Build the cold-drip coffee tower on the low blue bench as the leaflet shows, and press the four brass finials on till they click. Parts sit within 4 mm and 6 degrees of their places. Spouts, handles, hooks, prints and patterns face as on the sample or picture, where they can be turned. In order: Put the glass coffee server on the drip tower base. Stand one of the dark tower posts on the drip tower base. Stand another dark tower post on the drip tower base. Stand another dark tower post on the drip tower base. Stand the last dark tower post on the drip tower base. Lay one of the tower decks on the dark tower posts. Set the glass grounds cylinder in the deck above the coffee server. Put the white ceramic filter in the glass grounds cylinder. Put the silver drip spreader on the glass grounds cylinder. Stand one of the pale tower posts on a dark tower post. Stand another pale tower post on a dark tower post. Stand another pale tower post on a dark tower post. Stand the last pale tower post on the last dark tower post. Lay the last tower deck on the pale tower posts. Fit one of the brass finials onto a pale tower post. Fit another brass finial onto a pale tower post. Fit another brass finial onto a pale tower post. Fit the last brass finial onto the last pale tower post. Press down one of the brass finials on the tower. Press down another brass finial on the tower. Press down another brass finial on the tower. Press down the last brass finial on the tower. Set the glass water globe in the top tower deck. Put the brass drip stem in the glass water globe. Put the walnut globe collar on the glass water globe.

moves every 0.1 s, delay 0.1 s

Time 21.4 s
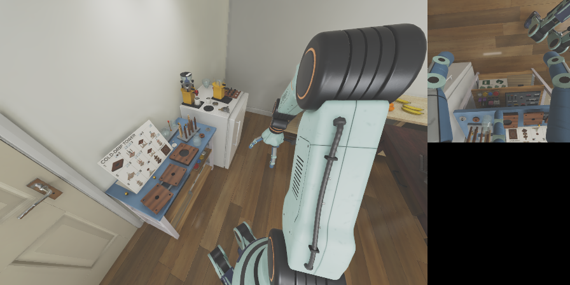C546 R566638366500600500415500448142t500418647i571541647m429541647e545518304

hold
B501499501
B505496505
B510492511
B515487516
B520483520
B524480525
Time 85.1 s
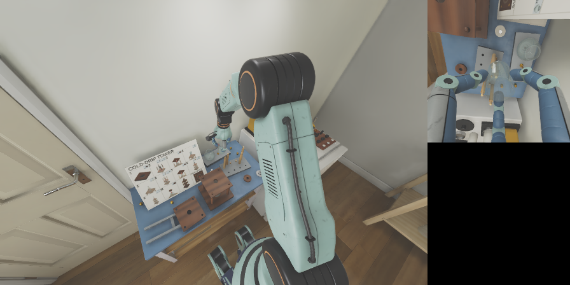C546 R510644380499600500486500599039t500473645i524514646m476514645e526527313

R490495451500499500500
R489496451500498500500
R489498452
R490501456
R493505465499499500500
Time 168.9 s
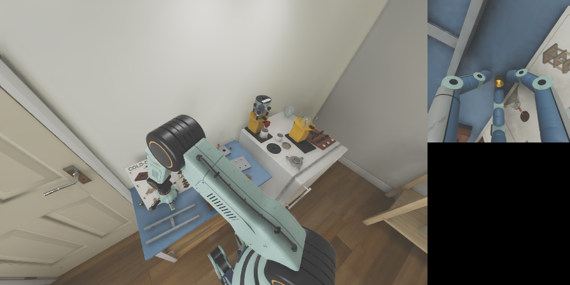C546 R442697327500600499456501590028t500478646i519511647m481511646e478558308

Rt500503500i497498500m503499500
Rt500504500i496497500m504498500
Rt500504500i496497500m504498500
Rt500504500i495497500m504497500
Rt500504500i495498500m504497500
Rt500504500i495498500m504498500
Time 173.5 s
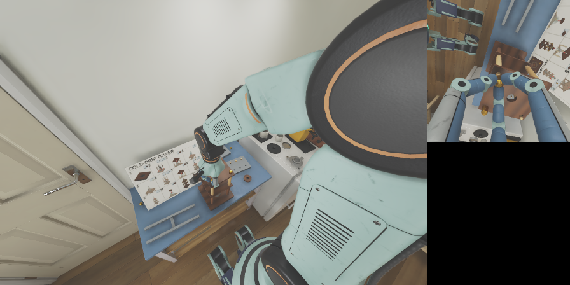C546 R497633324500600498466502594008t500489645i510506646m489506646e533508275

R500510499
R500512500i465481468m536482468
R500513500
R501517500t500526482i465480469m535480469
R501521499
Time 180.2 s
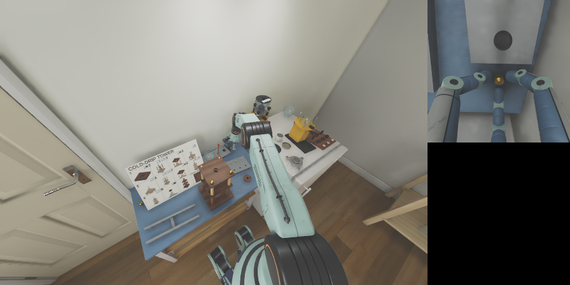C546 R532697426489599499489500599027t500478646i518511647m481510647e539593350

hold
hold
Rt500504500i495497500m505497500
hold
Rt500504501i495497500m505497500
Rt500504500i495497499m505497499
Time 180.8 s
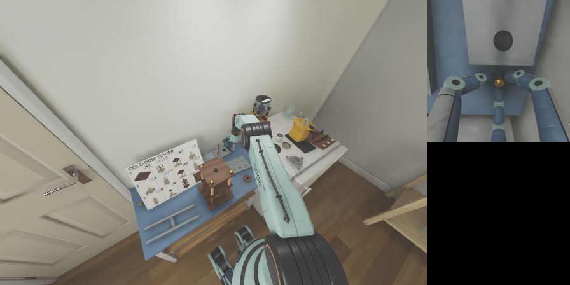C546 R532697426489599499489500599020t500481646i515509647m485509647e539593350

Rt500505500i495497500m505497500
Rt500506500i497498500m505497500
Rt500501499i498499499m502500499
Rt500511494i484491490m516492490
Rt500522486i471484477m528484477
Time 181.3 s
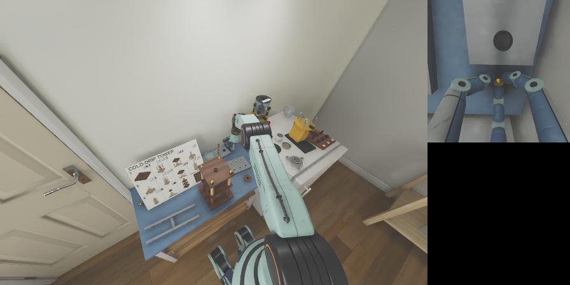C546 R532697426489599499489500599012t500486647i513507648m488507648e539593350

Rt500529480i464480466m536480466
Ri465480467m535480467
Ri465481468m535480468
Ri465481469
Rt500527482
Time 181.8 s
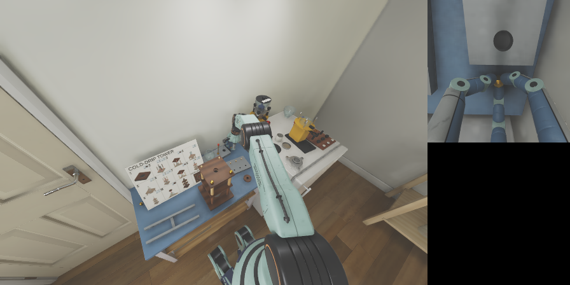C546 R532697426489599499489500599008t500488645i511505646m490506646e539593350

hold
R499493497
R497481493
R494470485
R490464474500499499500
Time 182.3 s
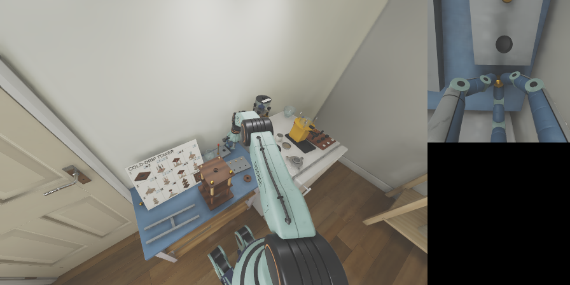C546 R531692424489599499489500599008t500488645i510505646m490506646e539588349

R488461467
R487460464500499499500
R487461464500499499500
R485461463500499499500
R485461463500499499500i465483469
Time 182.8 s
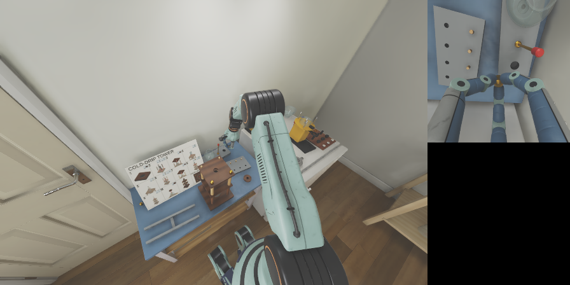C546 R524671405491600500488498599008t500488645i510505646m490506646e533556339

R486462463499498499500
R486462463
R486462463499499499500
R486462463500499499500
R486462463500499499500
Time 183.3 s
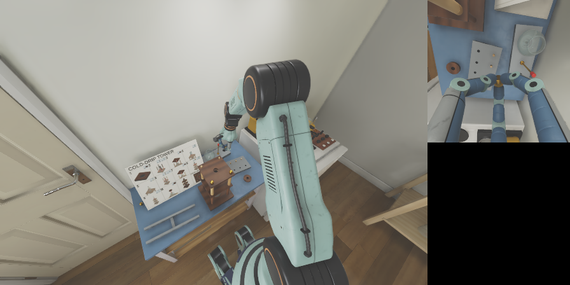C546 R516650385493600501485498599008t500488645i510505646m490506646e529533321

R485462463
R485463463499499499500m534479467
R486465464
R487471466500499499500
R490481472
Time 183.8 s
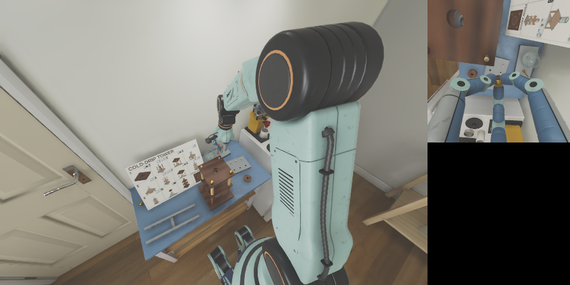C546 R509631365494600502484497599008t500488645i510505646m489506646e529517299

R493495482
R496504493
R498503499i464484469m535479467
R500501499499499500500
hold
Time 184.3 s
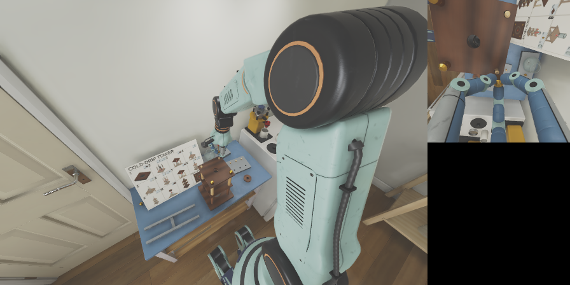C546 R506629358495600502483498599008t500488645i510506646m489506646e530513291

hold
R500508501
R500516500
R500515499
R500511500
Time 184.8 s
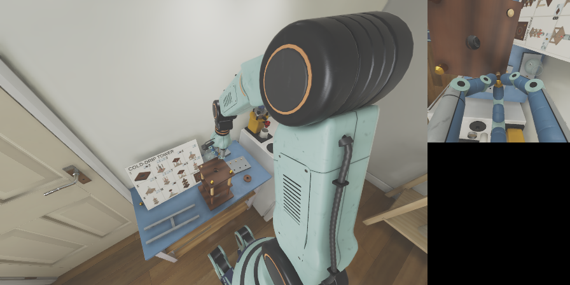C546 R506633358495600501482498598008t500488645i510506646m489506646e529514293

R500511500
R500511500
R500507500
hold
hold
R500504499t500514492i480491487m520488486
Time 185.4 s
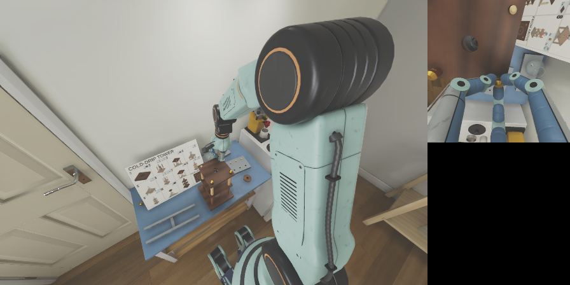C546 R506636359495600501482498598008t500488645i510506645m489506646e528516296

R500501499t500501500i499500500m501500500
Rt500498500i502501500m499501500
Rt500496500i503502500m497501500
Rt500492500i507504500m493504500
Rt500490501i508505500m493504500
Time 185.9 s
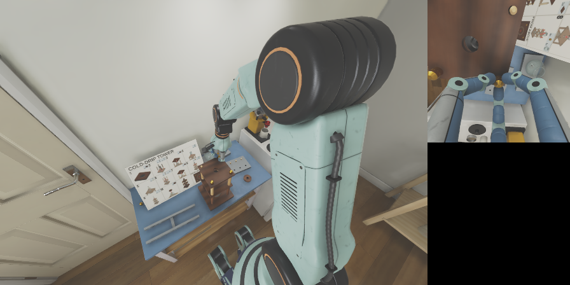C546 R506636358495600501482498598014t500485645i513508646m486507646e528515295

Rt500495501i506503500
Ri503501501m498501500
R500493500t500502499i496498499m505498498
R500481500t500512495i484490492m517491492
R495474498501499499500t500522489i472484482m528484482
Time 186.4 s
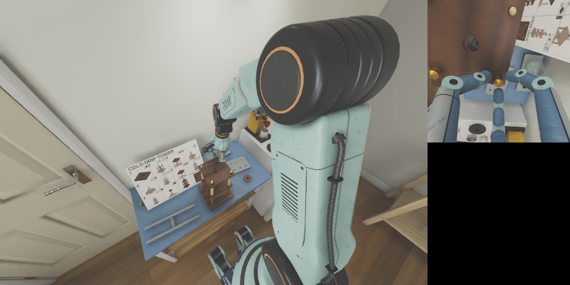C546 R506634358495600501482498598024t500479645i517510646m483510645e528515295

R485475494501497498500t500499502i503502502m497502502
R473484489501495497500t500499501i499500501m501500501
R462496485501493497500t500491505i511507507m489507507
R455506483501493497500i508505504m492505504
R453512481501493497500
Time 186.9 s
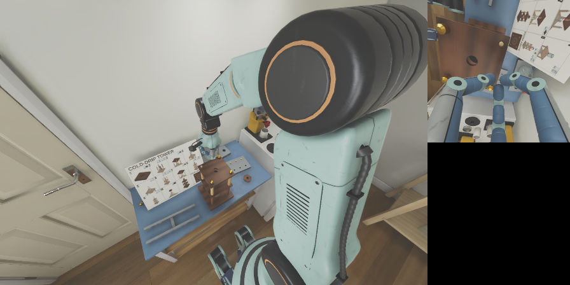C546 R493626353499600503474497596012t500484645i512506645m488506645e527513288

R453514481501493497500
R452515481500492497500t500499500
R453514481500493497500
R452515480501493497500
R454514481501493497500
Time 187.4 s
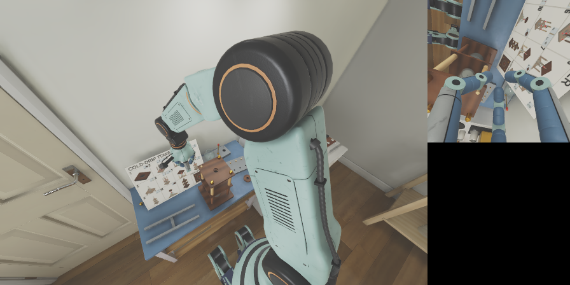C546 R467634342506600505461498592023t500481646i517510647m483510646e515518292

R454514481500492497500
R454515482500493497500
R453515481500493497500
R453515481501493497500
R454515481501493497500
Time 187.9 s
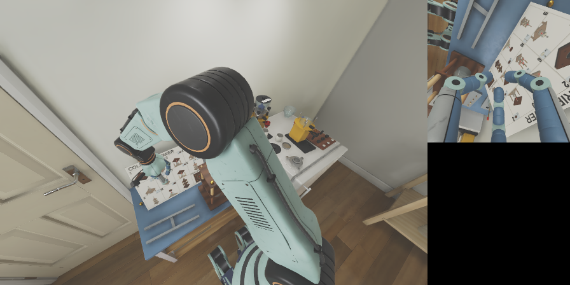C546 R442642332513599507449501586023t500481646i517510647m483510646e498528294

R453515481500492497500
R452515481500492497500
R454515482500493496500
R455517482500493496500
R454520483500493497500
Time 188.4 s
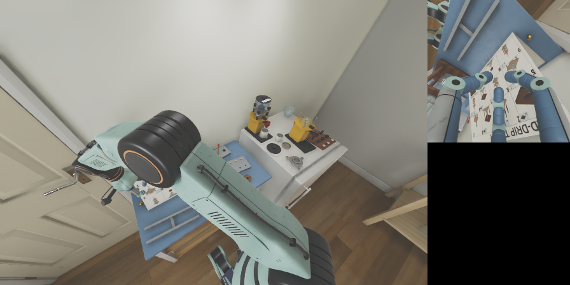C546 R416650322519598509437505578023t500480646i517510647m483510646e478544292

R456523485500493497500
R459529487500494497500
R464536492500496498500
R475541499500497500500
R488545507
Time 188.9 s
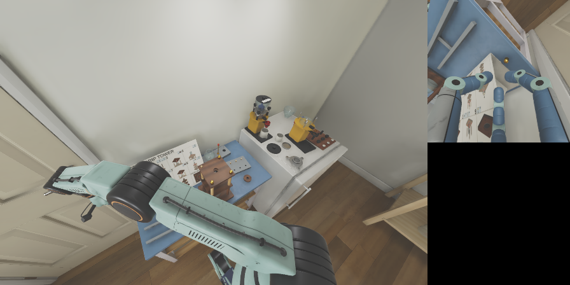C546 R395666315524596511430510571023t500480646i517510647m483510646e460574287

R498542512500500501500
R505534513
R508527512
R508523510
R505516508
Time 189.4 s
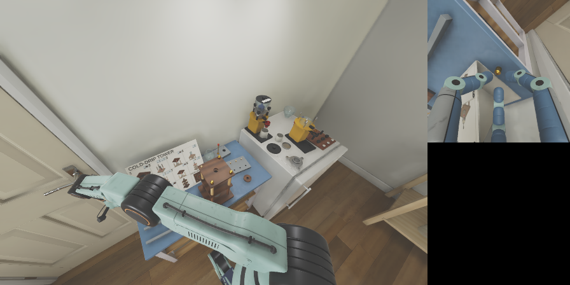C546 R395686321524596511429509570023t500480646i517510647m483510646e457592289

R502507504
hold
hold
R504506502500499500500
R507512504
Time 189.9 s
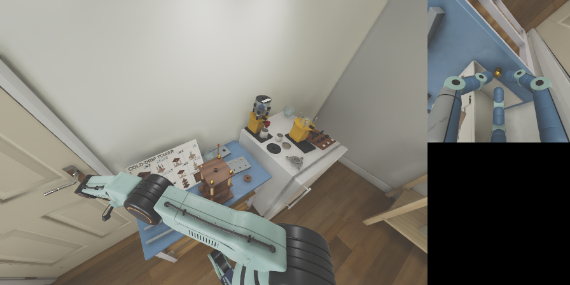C546 R396689323523597511429509570023t500480646i517510647m483510646e458594291

R507514505
R505514503500500501500
R503513502
R502511502
R502507501
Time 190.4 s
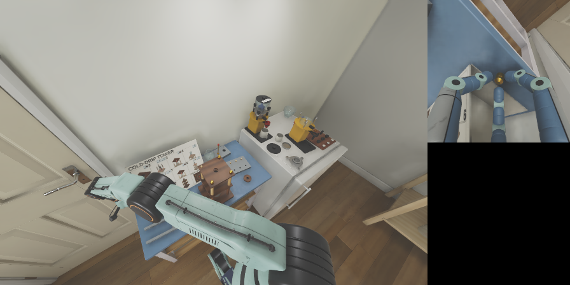C546 R399696324523597511429509570023t500480646i517510647m483510646e458595292

hold
hold
Rt500505500i497498500m504498500
hold
Rt500505500i496498500m504498500
Rt500505500i496498500m504497500
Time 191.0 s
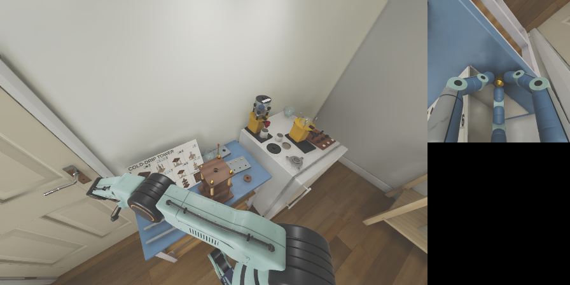C546 R400697325523597511429509570017t500484646i515508646m485509647e458596292

Rt500505500i496498500m504497500
Rt500501500i499500500m501499500
Rt500511494i486492491m515492491
Rt500522486i473484479m528484478
Rt500529479i465480468m536480467
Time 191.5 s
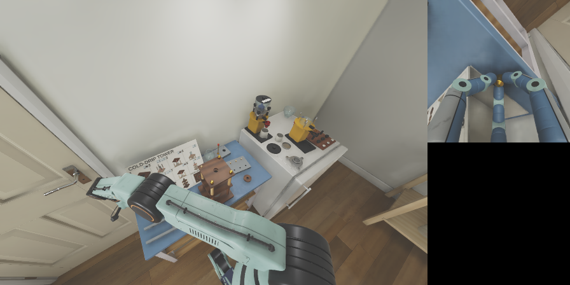C546 R400697325523597511429509570011t500488647i512507646m488507647e458596292

Rt500527480i466481469
Rt500526481i466481470m534481469
Rt500525482
hold
hold
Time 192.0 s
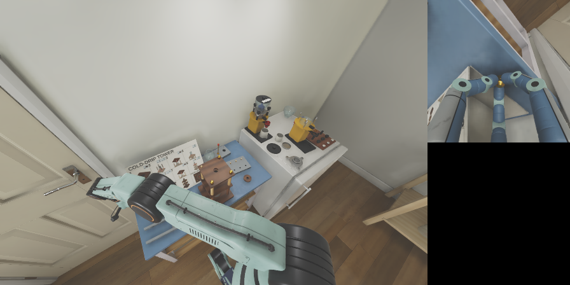C546 R400697325523597511429509570008t500490645i512506645m489507646e458596292

R497490497
R493480494
R491473491
R490468490
R490460489
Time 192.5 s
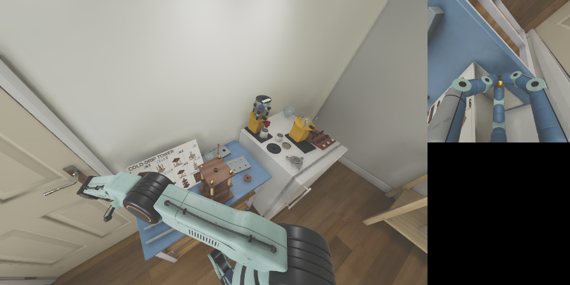C546 R396688322522597511429508570008t500490645i512506645m489507646e458592291

R493452489
R506449494
R522453500t500525483i465482469
R535462507499499501500
R543470512
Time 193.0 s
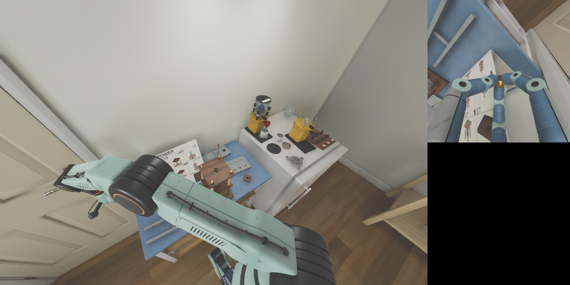C546 R400663319522597512428508569008t500491645i511507645m489507646e462571289

R548474514499499501500
R548476515499499502500
R548478516
R549478516499499501500
R548478515499499502500
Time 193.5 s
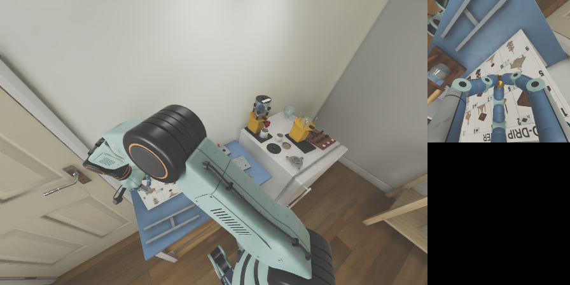C546 R426650327518598511427506568008t500491645i511507645m489507646e480542293

R548477516
R548477516500499501500
R547478515500499501500
R549477515499499501500t500524483m535481468
R548478515499499501500
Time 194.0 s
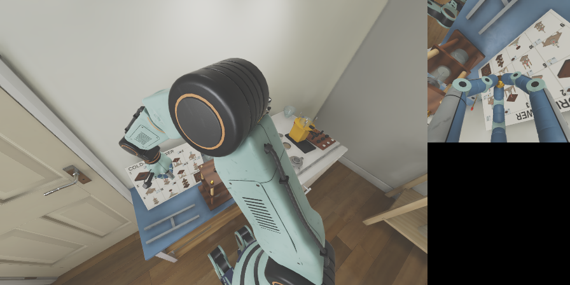C546 R453638335514599510425503566008t500491645i511507645m489507646e501524292

R547479516500499502500
R549480516
R547483515499499501500
R542488514499499501500
R529498510
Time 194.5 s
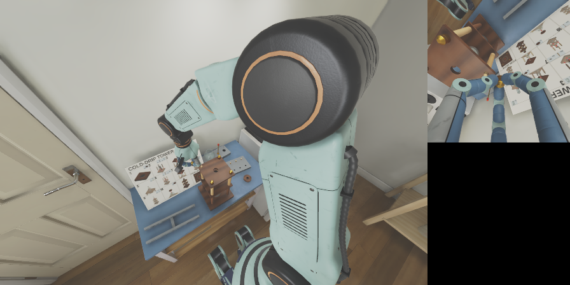C546 R478627343509599509424501565008t500490645i511507645m489507646e520514287

R516506505500500500500
R507506502
R502502501
hold
hold
R499507500
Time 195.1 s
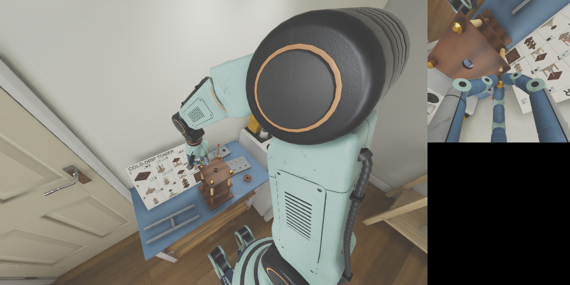C546 R485628345509599509424501565008t500490645i511507645m489507646e524513286

R500513499
R500513499
R500510499
R500508499t500524484m536482468
R500508500
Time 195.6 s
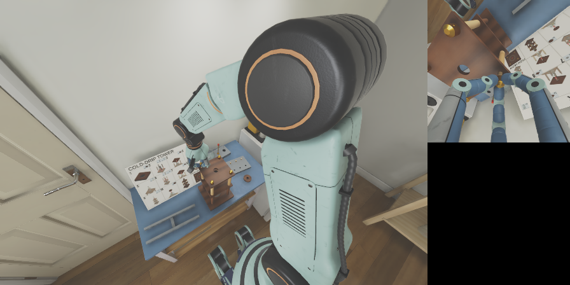C546 R485634345509599509424501565008t500490645i511507645m489507646e522514289

R500509500
R500509500
R500507500
hold
hold
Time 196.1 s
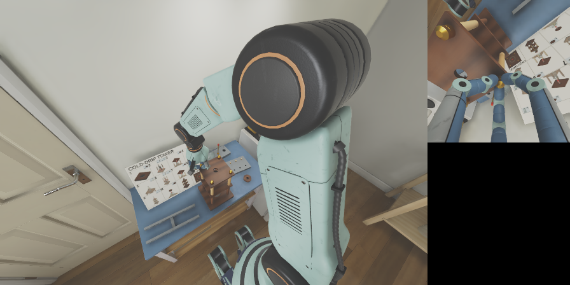C546 R485637345509599510424500565008t500491645i511507645m489507645e520515290

R500503500t500518489i471486479m528486479
R500501500t500506497i489495495m511495495
Rt500499500i501500500m499500500
Rt500497500i502501500m498501500
Rt500496500i504502500m497502500
Rt500491500i506504500m494504500
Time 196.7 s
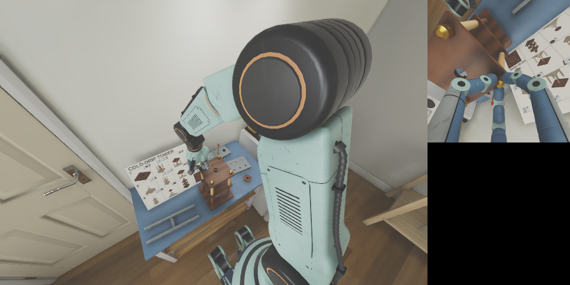C546 R485636345509599510424500565012t500488645i513507646m487508646e521515290

R501500500t500490501i507504500m493504500
R500493500t500494501i508505501m496502500
R500486500t500498501i504503501
R500483500i500500501m500500501
R500485500
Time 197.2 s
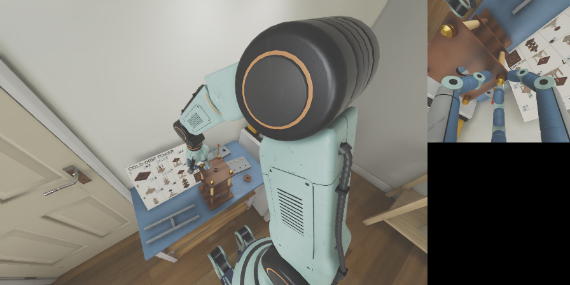C546 R485634345509599509424501565030t500478646i521512646m481511646e522514289

R500491499
Ri499499500
hold
hold
R502500497t500504500i496498500m505497500
R504499494499500501500
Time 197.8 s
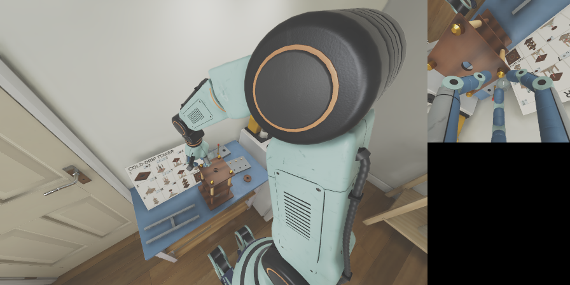C546 R485629345509599509424501565028t500478646i519511647m481511647e523513287

R506497490t500504500i496498500m505497500
R508497488498500501500t500504500i496497500m505497500
R509496486498500502500t500504500i496497500m505497500
R511496484498500502500t500504500i496497500m505497499
R512495483497500502500t500504500i495498500m505497499
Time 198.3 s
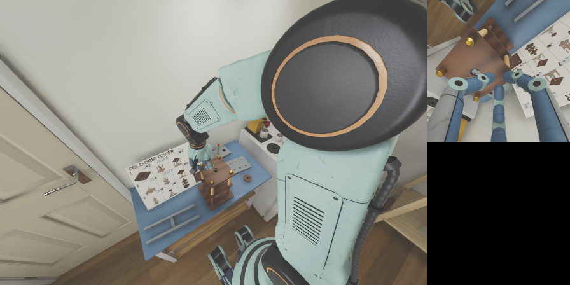C546 R489628339506600507424500565014t500485646i514508647m488507647e527511282

R512496482497500502500t500504500i495498500m505497500
R511497482497500502500t500504500i495497500
R510498483497500502500t500504500i495497500m504497500
R510500485498500502500t500504500i495497499
R509502487498500501500t500505500i496498499
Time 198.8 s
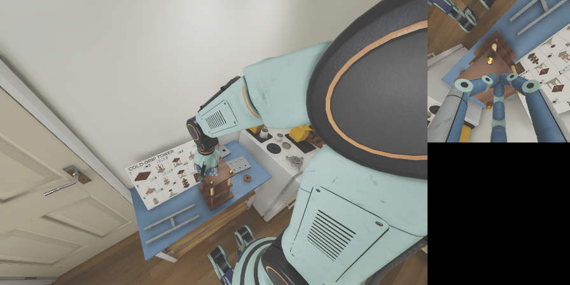C546 R494626330502600502424500565001t500491647i508504647m493504647e534508274

R506504490498500501500t500502499i496498498m504498498
R504506494t500504497i493496496m508496496
R503507497499500501500
R501508498
R500509499i493496497
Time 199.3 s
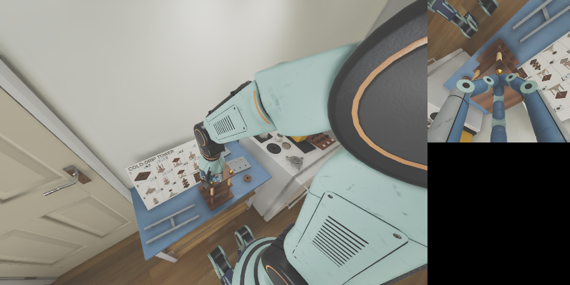C546 R498628325500600500424500565000t500492646i507503647m494503648e535507272

R500510500t500505499
R500510500
R500510500
R500512500
R501516500t500507496i490496495m510495495
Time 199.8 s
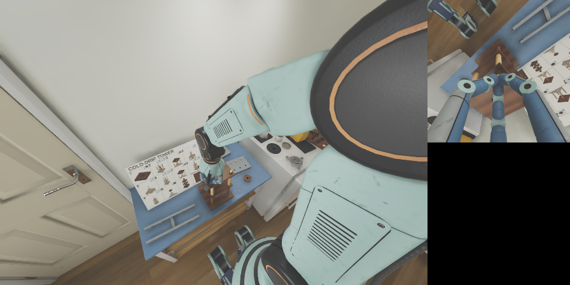C546 R497632325499600500424499565000t500491648i507502647m494502647e533508275

R501519499
R501522498
R502522498
R502522498
hold
hold
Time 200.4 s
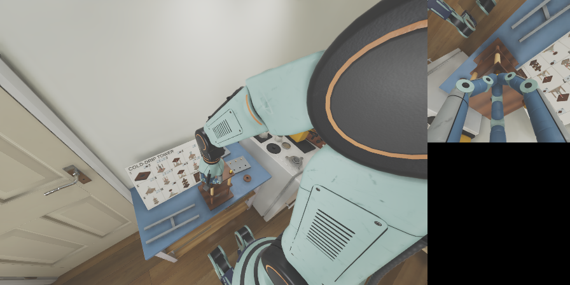C546 R497633326498600501424498565000t500490647i507500646m494500646e533508276

R502511498
R502500498
R503491500
R506483503
R518482510t500508497i489495494m511495494
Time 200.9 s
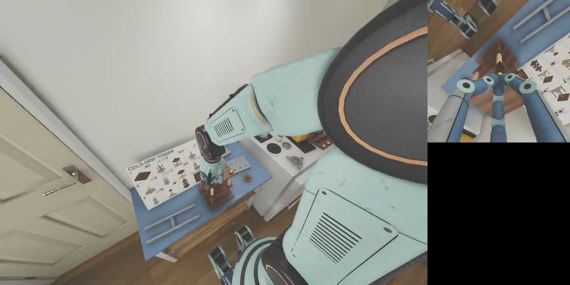C546 R498630325500600500424500565000t500492647i506502647m494502648e534508273

R530486518t500509496i488494493m512494493
R538494524t500510495i487494492m513493492
R540501525i486493491m514493491
R531509519t500511494i485492490m515492490
R518515511t500509495i488494492m512493492
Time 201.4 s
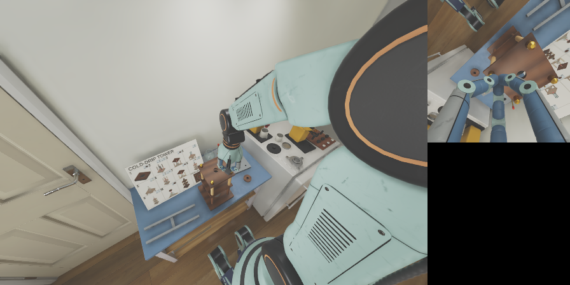C546 R516626335499600500424499565000t500492647i506502647m495503648e536507271

R508515505500500499500t500504498i494497497m506497497
R502512501t500503498
R500511499i494497497m505497497
R500511500m506497496
R500512500
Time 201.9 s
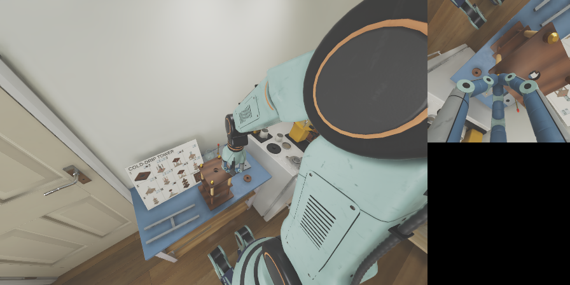C546 R519632337499600500424500565000t500491647i507502647m494502647e534508277

R500516499t500507496i491497495m510496495
R501519499i491497496
R501521499
R501522498t500508497
Rt500509497i489498497m511498496
R500501502500500500500
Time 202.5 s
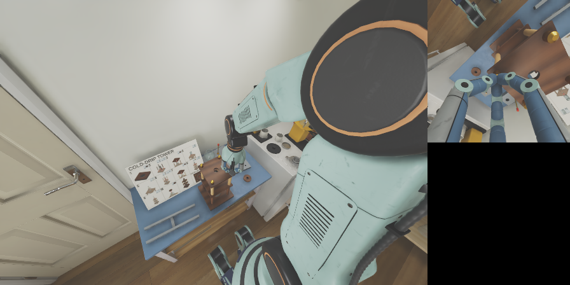C546 R518633338499600501424499565000t500490647i507500645m493500646e534509279

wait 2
Rm510495495
hold
R500502500
R500501500
R499496501
